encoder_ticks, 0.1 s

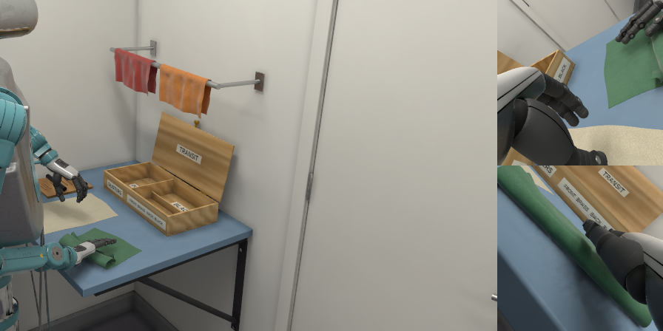R joints -19 5 -34 89 -41 -7 34, 282 8 771, 35 22 -91, 77 49 41, 30, tips 55 104 74, 26 143 97, 4 154 102. L joints -2 79 -52 123 -7 -15 59, 283 278 888, 11 -9 -99, -78 61 -14, 44, tips 15 -17 124, 21 -76 125, 4 -77 126. Torso joints 425. Base. Camera -52 -1382 1675, 49 80 -36, 87 -49 9
1830,2105,1660,3056,1578,1963,2433,30,55,104,74,26,143,97,4,154,102,2027,2951,1461,3449,1974,1876,2718,44,15,-17,124,21,-76,125,4,-77,126,425,0,0,2048

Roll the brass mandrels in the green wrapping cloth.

1830,2099,1661,3052,1576,1965,2432,30,55,104,75,26,143,97,4,153,103,2041,2956,1449,3444,1987,1891,2703,45,15,-17,124,21,-76,125,4,-77,126,425,0,0,2048
